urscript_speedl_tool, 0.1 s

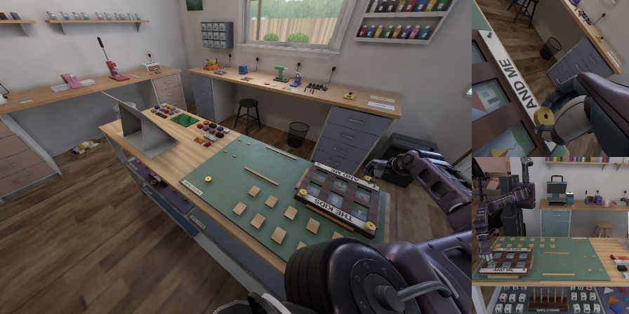R 530 477 421, -1 100 0, 25 0 97, 21, tips 13 21 105, 20 55 105, 6 54 106, -8 34 48, -18 34 44. Base. Camera 567, 0 65 76, 100 0 0

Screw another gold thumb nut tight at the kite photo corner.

speedl(in_tool([-0.124, 0.010, 0.009, 0.00, 0.00, 0.00]), a=5)
rq_move(236)
set_thumb([0.000, 0.000, 0.000])
set_index([0.000, 0.000, 0.000])
set_middle([0.000, 0.000, 0.000])
set_ring([0.000, 0.000, 0.000])
set_little([0.000, 0.000, 0.000])
set_base([0.000, 0.000, 0.00])
